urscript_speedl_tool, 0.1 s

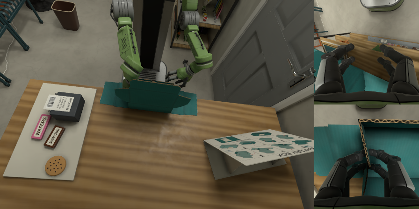R -30 794 446, 1 100 7, 100 0 -3, 0, tips 18 -3 144, 18 11 143, -18 6 139, -18 -7 139. L 203 819 554, -44 90 4, 90 44 -2, 60, tips 18 38 147, 18 -37 147, -18 -38 147, -18 37 146. Base. Camera 1637, 12 89 44, 99 -13 0

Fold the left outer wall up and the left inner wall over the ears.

speedl(in_tool([0.000, 0.000, 0.000, 0.00, 0.00, 0.00]), a=5) # right
rq_move(255) # right
set_thumb([0.000, 0.000, 0.000]) # right
set_index([0.000, 0.000, 0.000]) # right
set_middle([0.000, 0.000, 0.000]) # right
set_ring([0.000, 0.000, 0.000]) # right
speedl(in_tool([-0.004, 0.212, -0.099, 0.67, -0.31, -0.13]), a=5) # left
rq_move(134) # left
set_thumb([0.000, 0.000, 0.000]) # left
set_index([0.000, 0.000, 0.000]) # left
set_middle([0.000, 0.000, 0.000]) # left
set_ring([0.000, 0.000, 0.000]) # left
set_base([0.000, 0.000, 0.00])
